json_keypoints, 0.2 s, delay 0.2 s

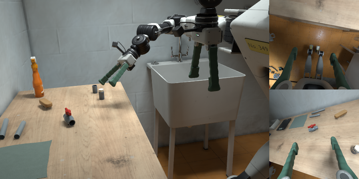R 694 -331 141, 73 35 -58, 28 -94 -22, 124. L 427 77 246, 0 0 -100, 0 -100 0, 124. Camera 768 758 483, -17 -93 -33, -98 19 -4
{"right": {"points": [606.1, -373.4, 211.1, 674.1, -263.9, 156.6, 713.9, -398.7, 125.5]}, "left": {"points": [427.1, 76.6, 365.6, 427.0, 4.7, 245.5, 427.0, 148.7, 245.6]}}

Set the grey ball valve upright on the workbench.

{"right": {"points": [617.9, -352.4, 217.7, 685.0, -245.5, 157.4, 730.6, -380.9, 139.9]}, "left": {"points": [427.0, 76.6, 366.0, 427.0, 4.6, 246.0, 427.0, 148.6, 246.0]}}
